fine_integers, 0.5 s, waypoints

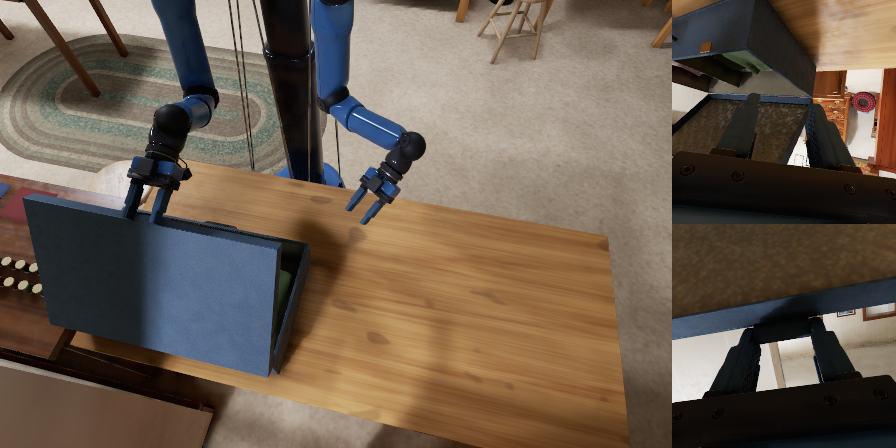R 642 -56 443, 96 5 -27, -5 100 0, 50. L 400 361 238, 68 -44 -59, 54 84 0, 47. Base. Camera 935 462 1170, -46 -14 -88, -27 96 -1
64231,-5564,44271,-503,18432,354,5001,40032,36119,23752,6161,21301,-3191,4656,0,0,0

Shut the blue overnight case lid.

58636,-6087,40152,-400,18111,331,4580,39986,36006,23804,6166,21280,-3188,4656,-3,-10,-2
